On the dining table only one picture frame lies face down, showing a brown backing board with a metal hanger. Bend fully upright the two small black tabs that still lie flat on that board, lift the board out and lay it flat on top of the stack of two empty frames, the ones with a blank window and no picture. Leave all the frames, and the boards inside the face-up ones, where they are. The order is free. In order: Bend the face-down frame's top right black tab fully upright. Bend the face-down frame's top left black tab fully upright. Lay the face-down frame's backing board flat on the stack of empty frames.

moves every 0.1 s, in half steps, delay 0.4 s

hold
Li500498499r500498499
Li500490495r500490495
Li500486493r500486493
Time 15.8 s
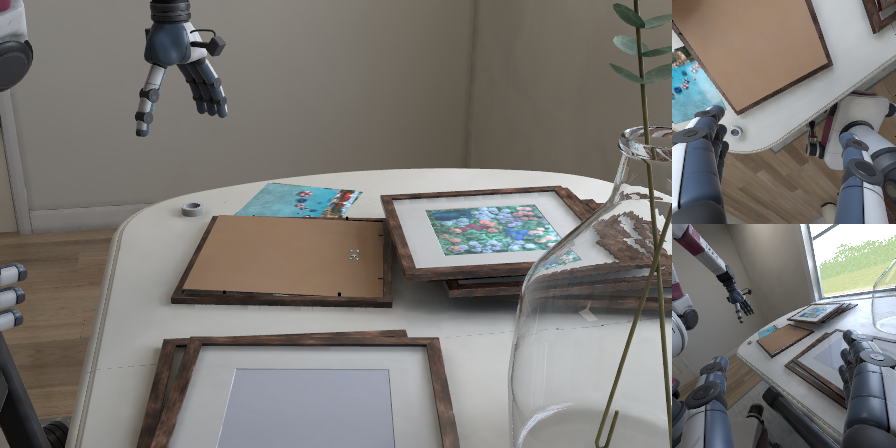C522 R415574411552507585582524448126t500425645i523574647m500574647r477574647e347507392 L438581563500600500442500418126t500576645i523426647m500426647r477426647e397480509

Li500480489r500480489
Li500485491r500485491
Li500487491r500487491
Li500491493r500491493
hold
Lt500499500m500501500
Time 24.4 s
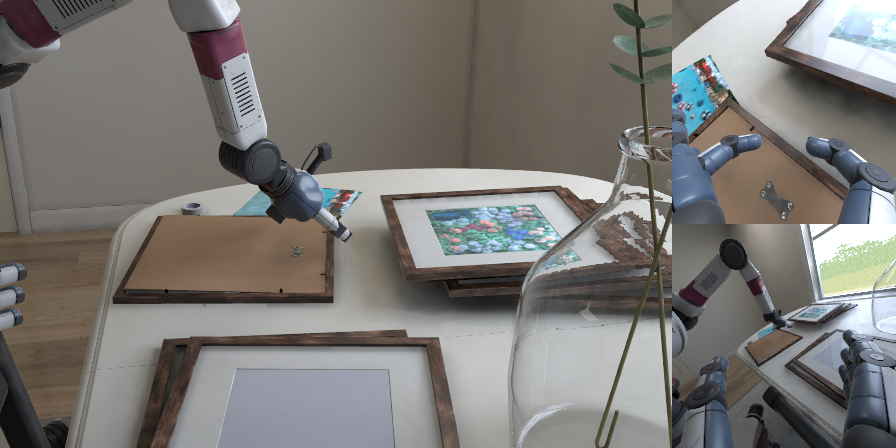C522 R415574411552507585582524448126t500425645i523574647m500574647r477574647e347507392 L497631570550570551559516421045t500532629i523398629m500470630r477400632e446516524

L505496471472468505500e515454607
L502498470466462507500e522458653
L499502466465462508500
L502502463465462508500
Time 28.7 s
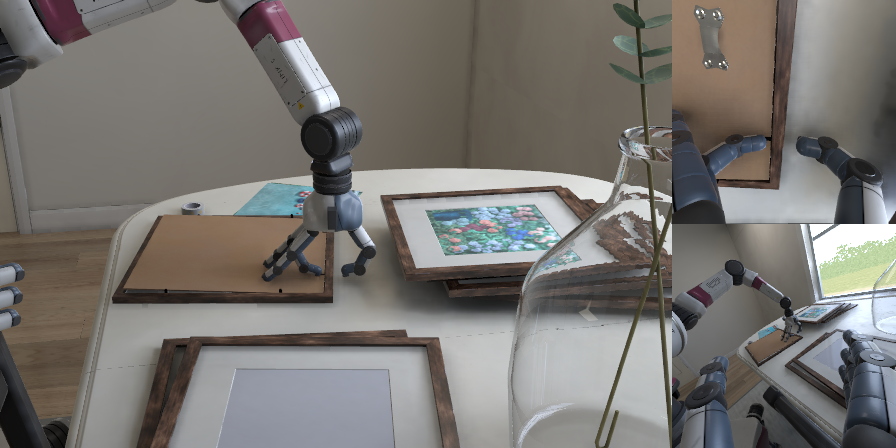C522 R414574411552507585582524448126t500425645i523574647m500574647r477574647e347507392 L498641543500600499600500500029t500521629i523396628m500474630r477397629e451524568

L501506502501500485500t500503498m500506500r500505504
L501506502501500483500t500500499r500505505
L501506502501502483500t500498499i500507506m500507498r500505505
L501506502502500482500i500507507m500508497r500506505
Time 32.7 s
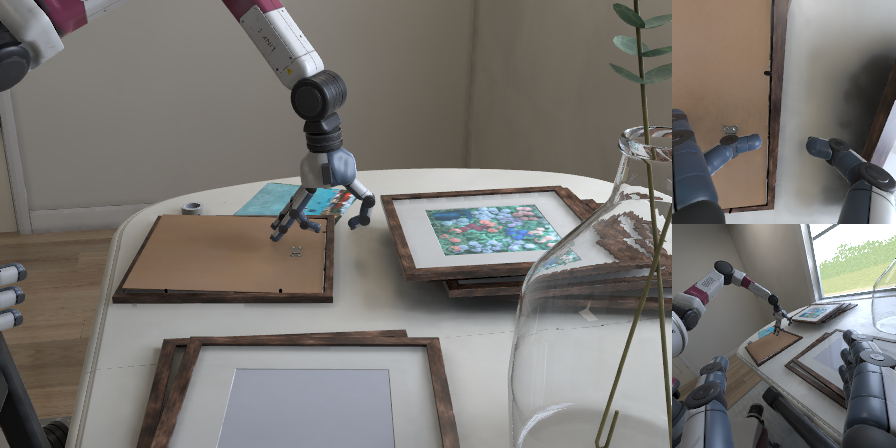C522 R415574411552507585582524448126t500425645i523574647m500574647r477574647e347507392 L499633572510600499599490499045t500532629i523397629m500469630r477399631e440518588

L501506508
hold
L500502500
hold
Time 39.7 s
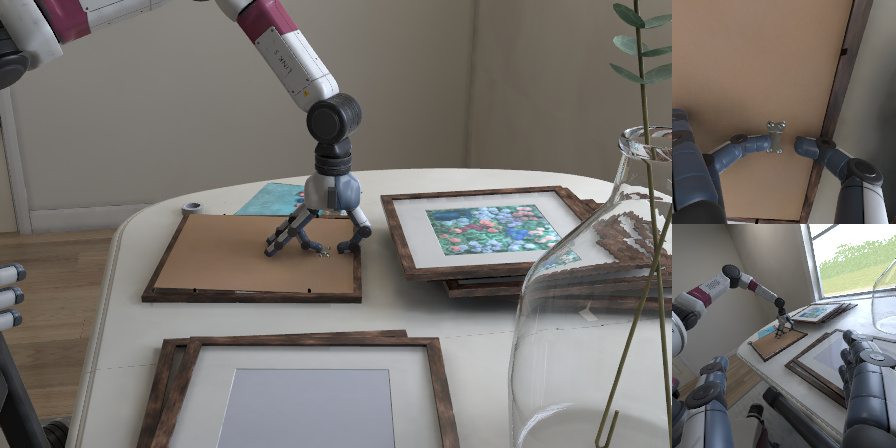C522 R415574411552507585582524448126t500425645i523574647m500574647r477574647e347507392 L498641564497600500600503500022t500519628i523399630m500479630r477399630e447525581

L492502501t500503502i500497497m500500502r500497497
Li500496496r500495496
Lt500503501i500495496m500498501
Li500495495m500498501
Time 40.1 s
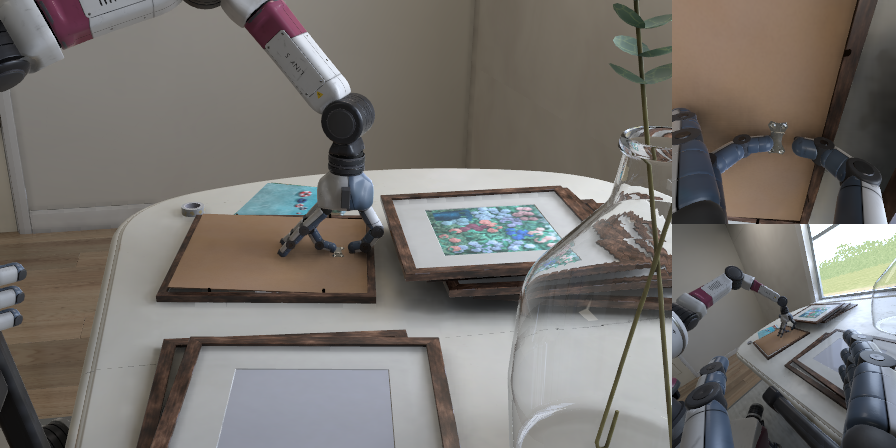C522 R415574411552507585582524448126t500425645i523574647m500574647r477574647e347507392 L502641564496600500600504499018t500517627i523401633m500482629r477401632e449528579

Li500495495r500501500
Li500496496r500501501
L498504501i500495495
L494506500499502498500
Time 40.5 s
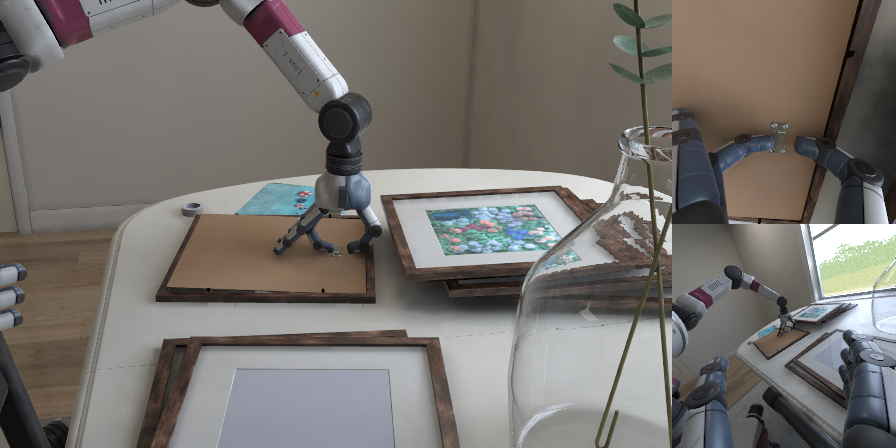C522 R415574411552507585582524448126t500425645i523574647m500574647r477574647e347507392 L501641564496600500600504499020t500520629i523400632m500482630r477396628e449527579

L489510499499504498500t500496500i500497497
L492510501500504500500t500495501i500499499m500499501
L494510502
Lt500497501
Lt500497501
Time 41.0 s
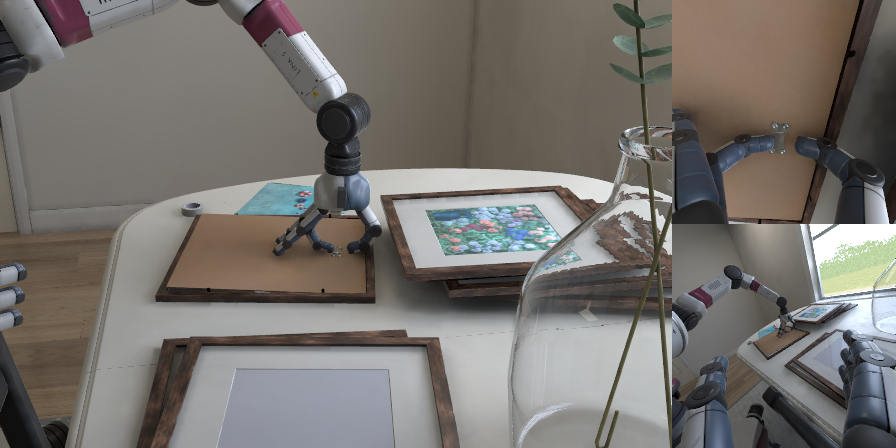C522 R415574411552507585582524448126t500425645i523574647m500574647r477574647e347507392 L501641564497600500600503499021t500520628i523398630m500482630r477397629e448526579

hold
Lt500497501
hold
Lt500497501
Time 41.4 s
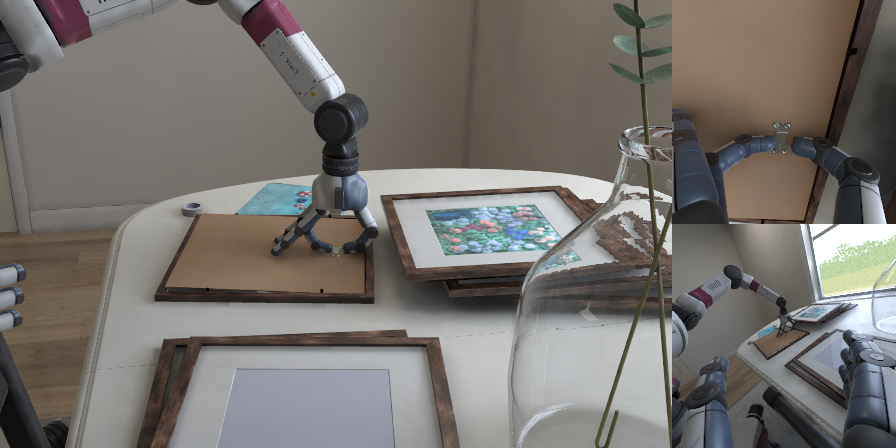C522 R415574411552507585582524448126t500425645i523574647m500574647r477574647e347507392 L500641564497600500600503497016t500516628i523398630m500483629r477397629e448526580

hold
Lt500498501
L496504501t500498501
L497496503t500498501
L497486503499500503500t500498501
L500476500500500506500t500497500i500499499
L502464499500500513500t500497500
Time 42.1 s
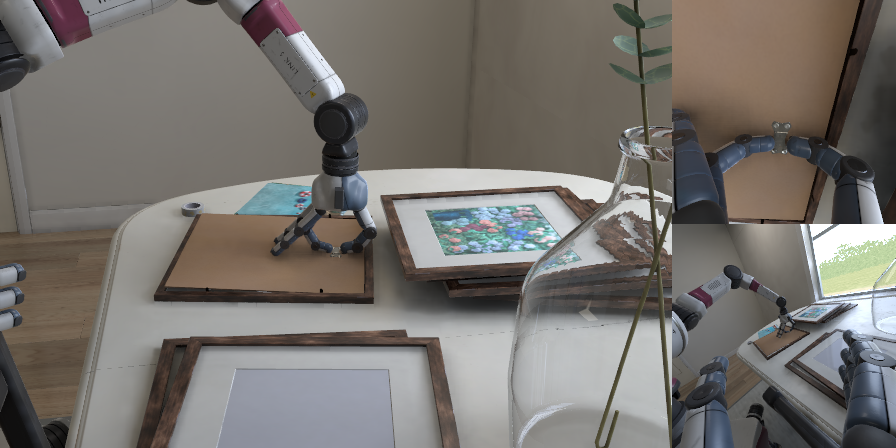C522 R415574411552507585582524448126t500425645i523574647m500574647r477574647e347507392 L500641564497600500600503497012t500512628i523398630m500483629r477397629e448526580

L501458497501500515500t500497500
L502458499501500515500t500497500
L502460499500500513500t500501499i500499499m500503499r500501501
L500476500t500499500i500498498m500503500r500501500
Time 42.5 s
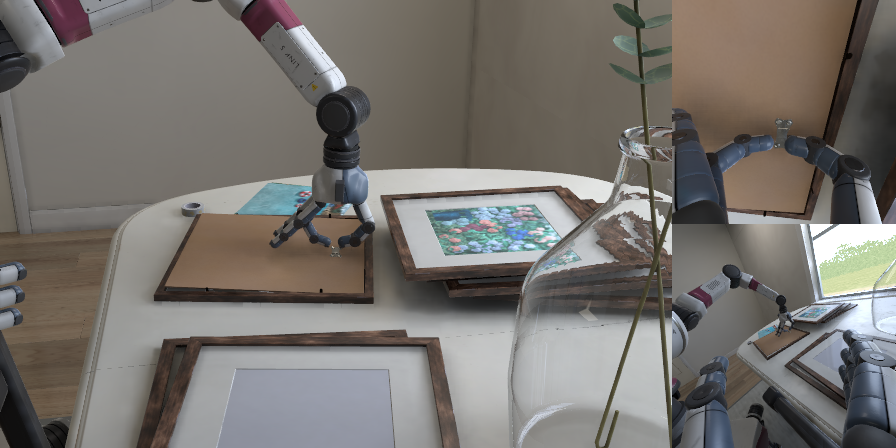C522 R415574411552507585582524448126t500425645i523574647m500574647r477574647e347507392 L499637564494600500600506497010t500509629i523399631m500482631r477397629e447525580

Lt500499500m500505500
Lm500505500
Lm500505500
L500502500t500510500i500497497m500499500
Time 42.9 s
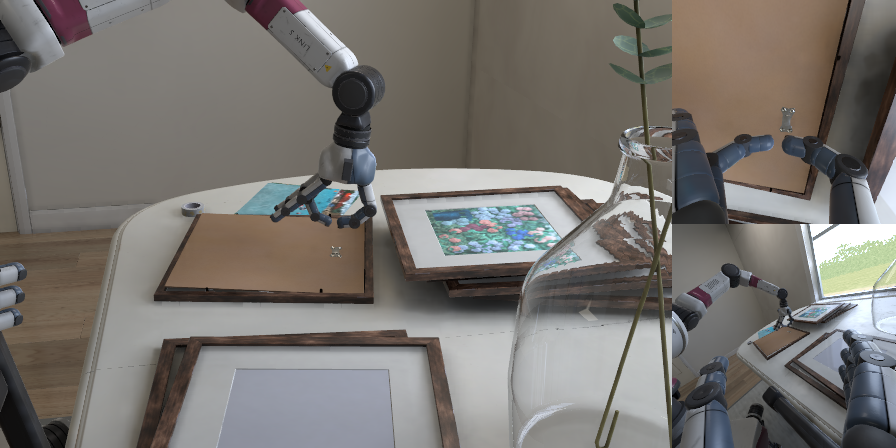C522 R415574411552507585582524448126t500425645i523574647m500574647r477574647e347507392 L500629564484599500599516497007t500507629i523400631m500483630r477397629e447524580

L498510501501500496500t500514500m500494500
L497520499501502491500m500493500
L496526499500502487500i500496497r500494494
L496528499499500485500
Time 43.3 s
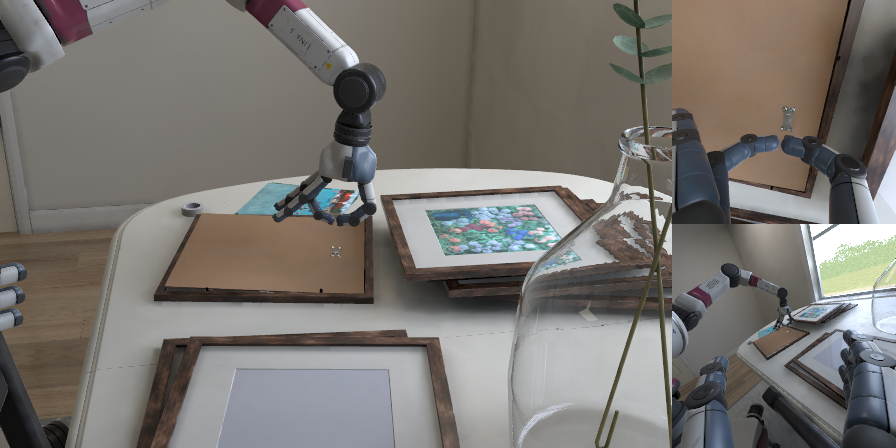C522 R415574411552507585582524448126t500425645i523574647m500574647r477574647e347507392 L499628564484599500599516497001t500507629i523400631m500488630r477402633e447524580

L496526499500500487500i500498498r500496496
L497522499499502490500r500496496
L497514499
L498506501499500498500r500496496
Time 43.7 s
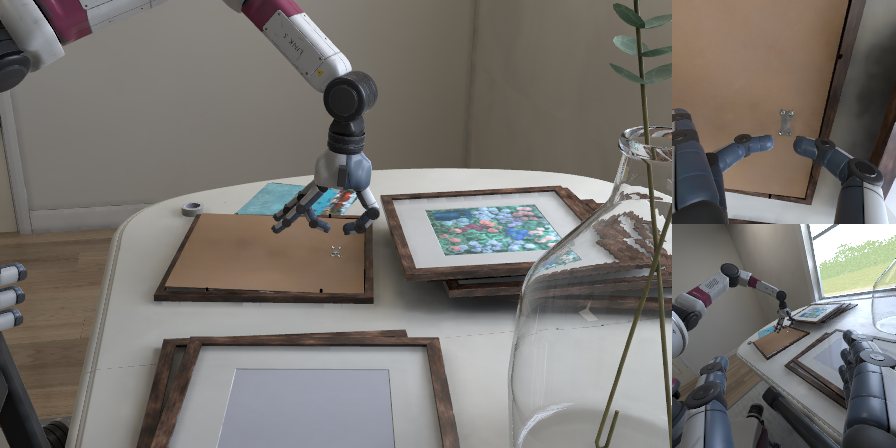C522 R415574411552507585582524448126t500425645i523574647m500574647r477574647e347507392 L499633564491600500600509497020t500519629i523398630m500481630r477402633e446523581

hold
hold
L501514502501500504500
L501526504501500508500r500496496
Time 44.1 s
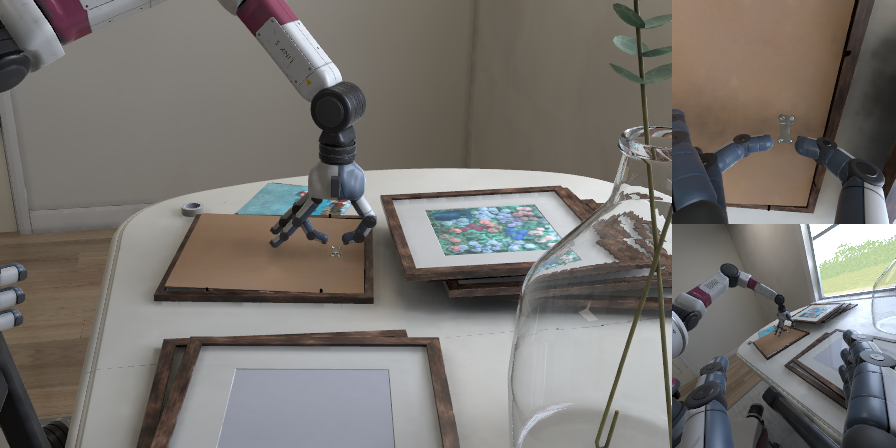C522 R415574411552507585582524448126t500425645i523574647m500574647r477574647e347507392 L498637564497600500600503496022t500520629i523397629m500481630r477402633e446523582

L501530504
L501522502t500496500m500504500e509512489
L500514500t500495500m500505500e506508492
hold
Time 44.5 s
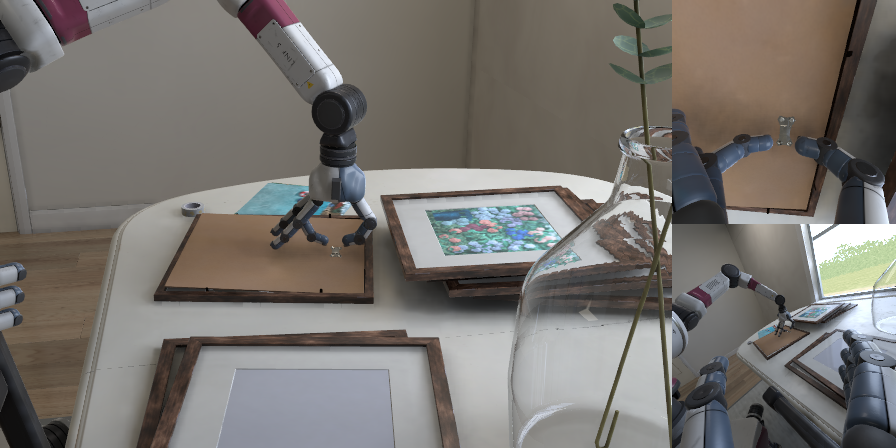C522 R415574411552507585582524448126t500425645i523574647m500574647r477574647e347507392 L498638564495600500600505496022t500521629i523397629m500481630r477402633e446524582

Lm500504500
Lm500504501
Lt500498502m500504501
Lm500499501
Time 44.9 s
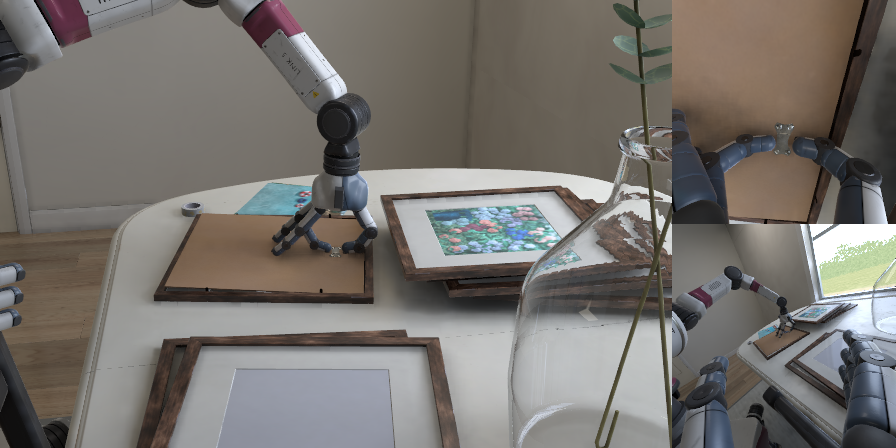C522 R415574411552507585582524448126t500425645i523574647m500574647r477574647e347507392 L499641564494600500600506496015t500517628i523397629m500484630r477401633e448527580

Lt500497502
L498510501t500497501
hold
L496512501t500497501
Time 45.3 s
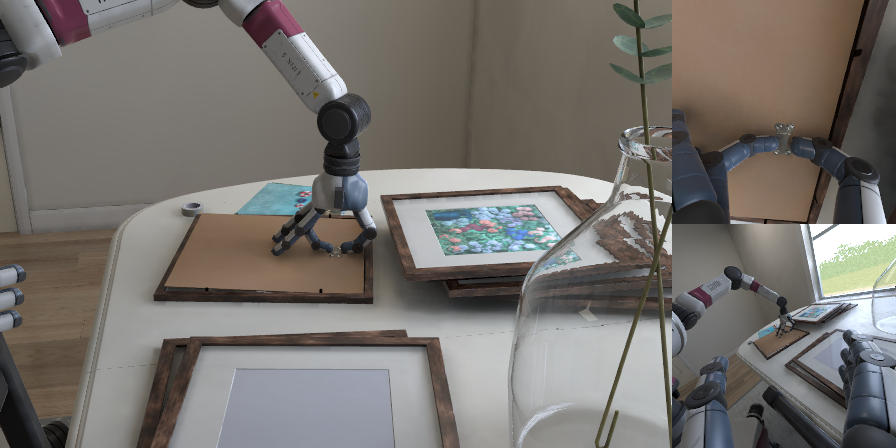C522 R415574411552507585582524448126t500425645i523574647m500574647r477574647e347507392 L499641564494600500600506496011t500515628i523397629m500487630r477401633e448528580

hold
Lm500499501
Lt500498502
hold
Lt500498502
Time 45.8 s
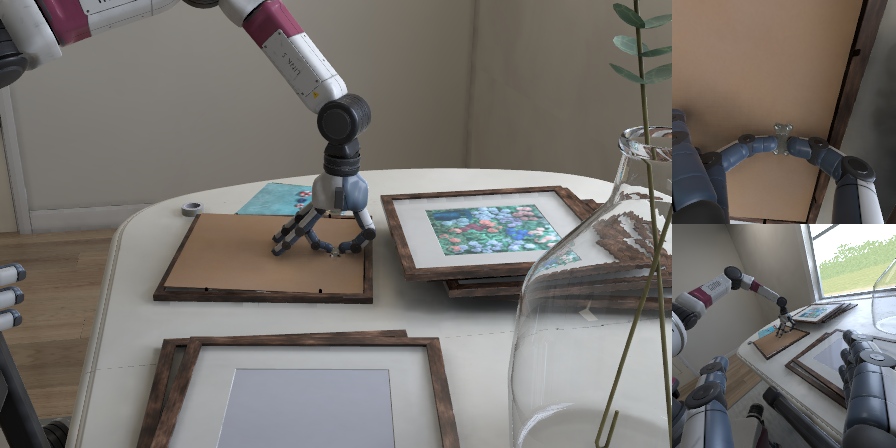C522 R415574411552507585582524448126t500425645i523574647m500574647r477574647e347507392 L499641564494600500600506496008t500512627i523397629m500486629r477401632e448528580

L497510503t500498502
L497508503
Lt500498501m500499501
L496508501t500502501m500501500
Lt500501500i500504503m500504499r500498498
Li500506505r500501501
L499506503i500506505r500502502
Lt500499500i500506505r500503502
Li500506505r500504503
L500502500i500506505
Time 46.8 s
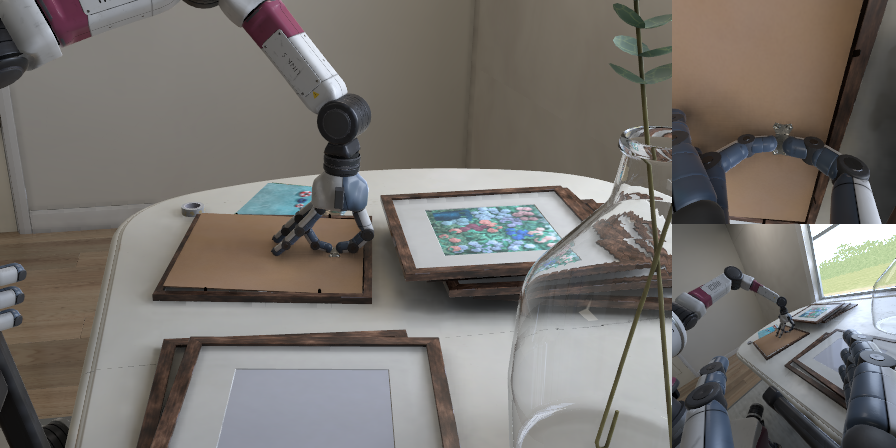C522 R415574411552507585582524448126t500425645i523574647m500574647r477574647e347507392 L499641564494600500600506496005t500508627i523398630m500485629r477401633e448528580

L500496500i500506505r500506504
L500486500501500502500t500498500i500504503r500506504
L500474500501500504500i500503502m500503499r500506504
L502464499500500506500r500506504
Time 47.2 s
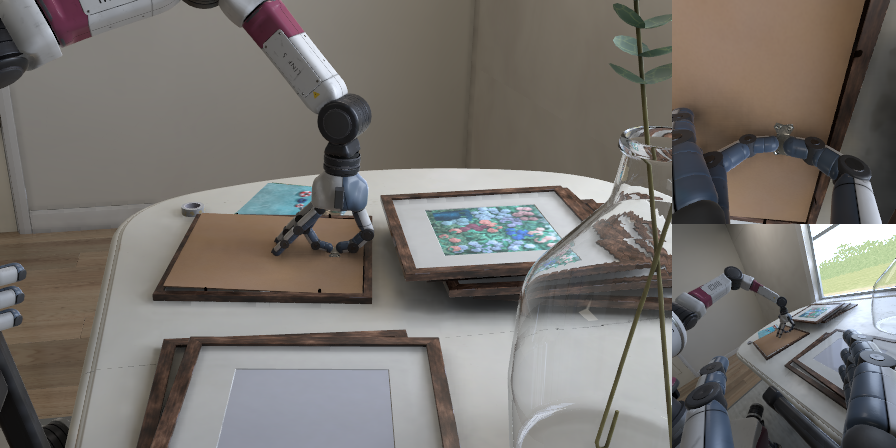C522 R415574411552507585582524448126t500425645i523574647m500574647r477574647e347507392 L499641564493600500600507496004t500509627i523402633m500487629r477402633e448528580

L502458499499500511500m500504498r500505503
L500456500501500510500t500498499
L500458500501500508500
L500474500
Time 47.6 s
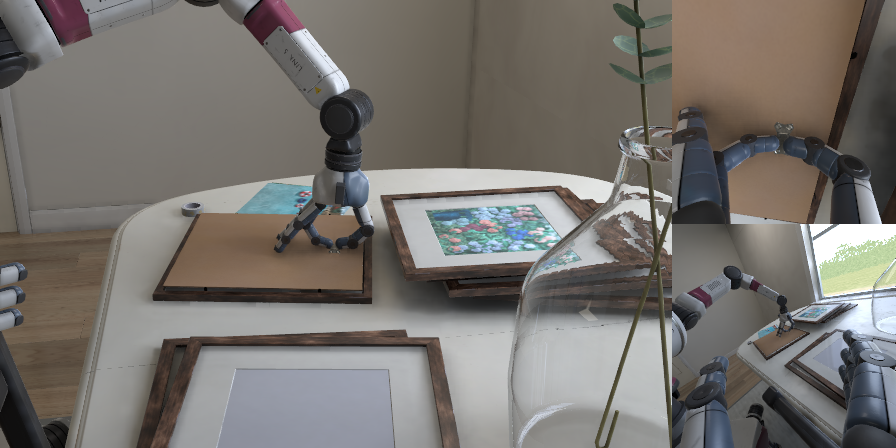C522 R415574411552507585582524448126t500425645i523574647m500574647r477574647e347507392 L499638564491600501600509496003t500508628i523408638m500487630r477408637e448526580

hold
hold
L500500500501500502500
hold
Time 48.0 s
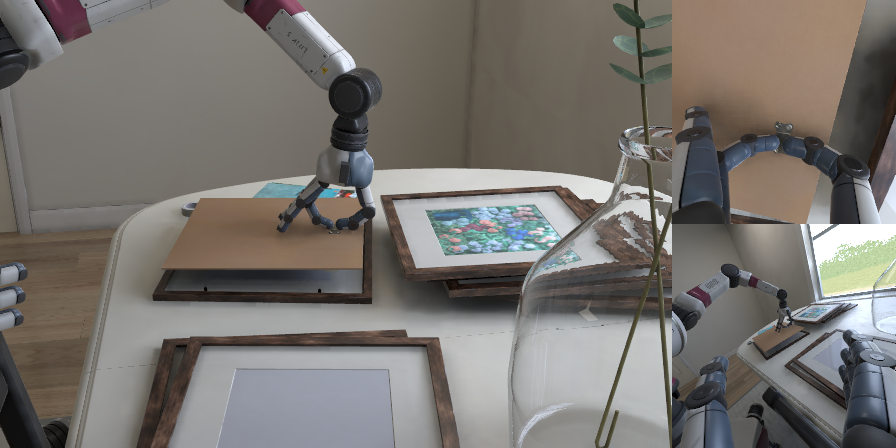C522 R415574411552507585582524448126t500425645i523574647m500574647r477574647e347507392 L499629564485599501599515496003t500508628i523410640m500487631r477412640e446523581

L501496496501498502500
L502488489501492502500
L506478473501484502500
L507470453501474502500e503492484
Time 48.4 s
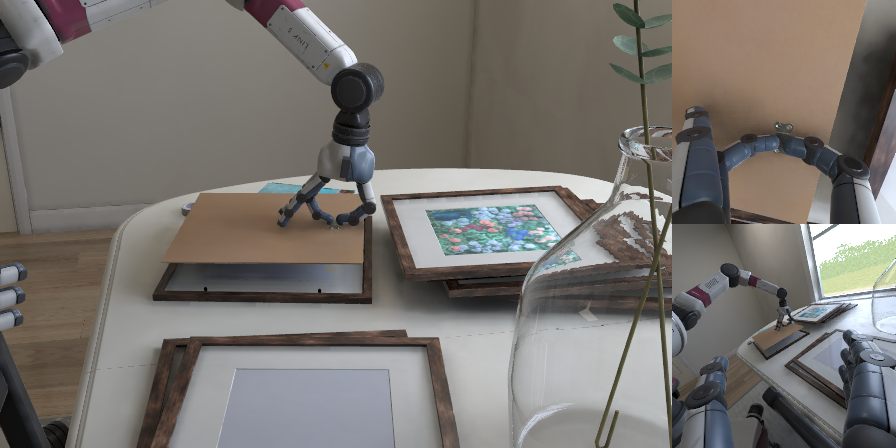C522 R415574411552507585582524448126t500425645i523574647m500574647r477574647e347507392 L499628564485599500599515496003t500508628i523410640m500487631r477413640e446523581

L509470440501468502500e506496481
L511474431499464503500e509502482
L509478427498464501500e508502480
L506482424498464501500e508498478
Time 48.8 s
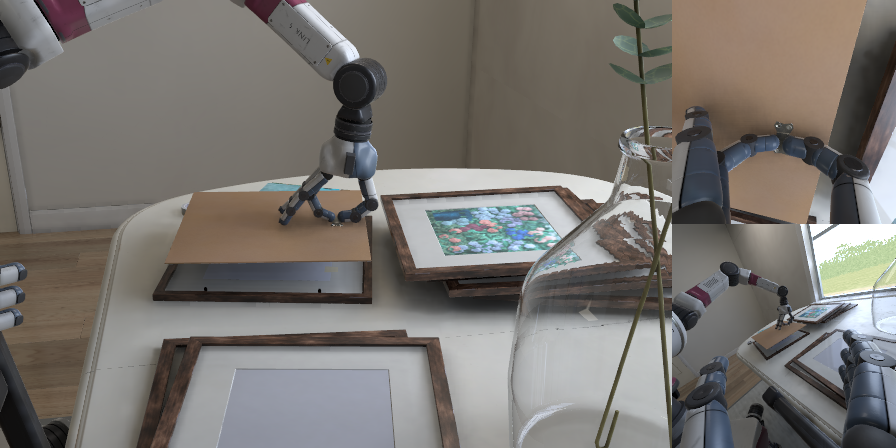C522 R415574411552507585582524448126t500425645i523574647m500574647r477574647e347507392 L500625560484599499599516505003t500508628i523410640m500487631r477413640e447522579

L504486423500464500500e506498468
L502490423499464503500e507500470
L499492422499464503500e507502470
L497496423498462501500e509508476
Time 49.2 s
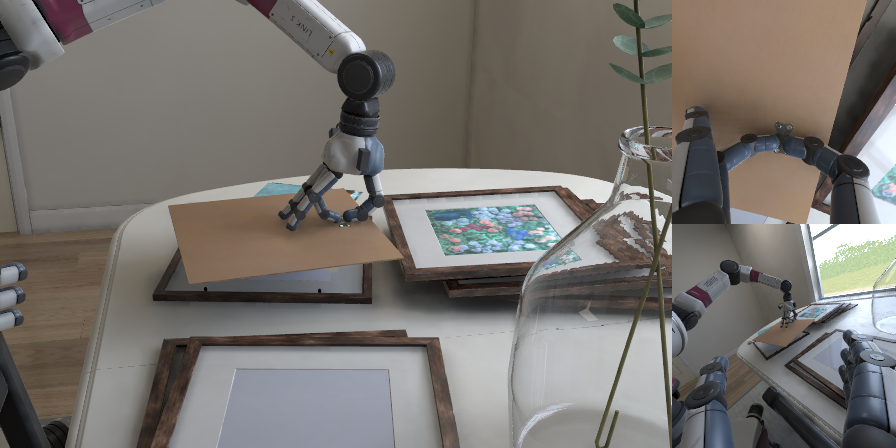C522 R415574411552507585582524448126t500425645i523574647m500574647r477574647e347507392 L502620545485599495594516530003t500508628i523410640m500487631r477413640e448521575

L497498421498462501500e508504472
L494498420498464501500e507500464
L492500418498464501500e507504466
L490500419498464501500
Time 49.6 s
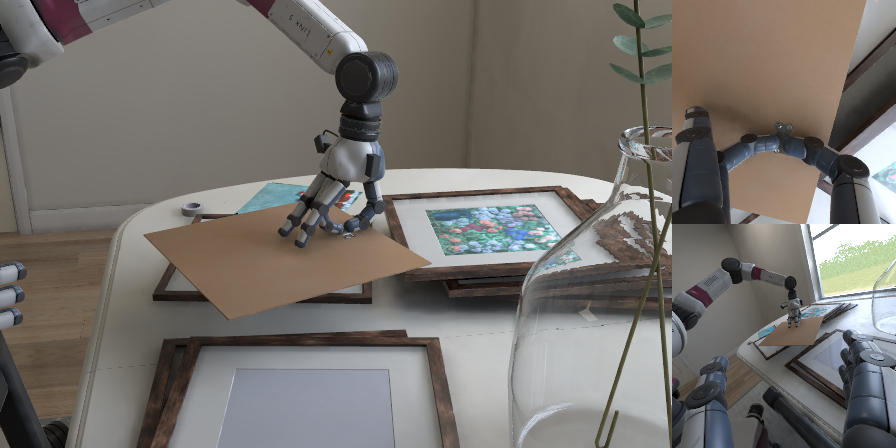C522 R415574411552507585582524448126t500425645i523574647m500574647r477574647e347507392 L502618528486599492582516555003t500508628i523410640m500487631r477413640e450521568

L488506422498464501500e506502460
L488506420498464501500e504504463
L484508421498464501500e502500455
L484510421498462501500e500500449
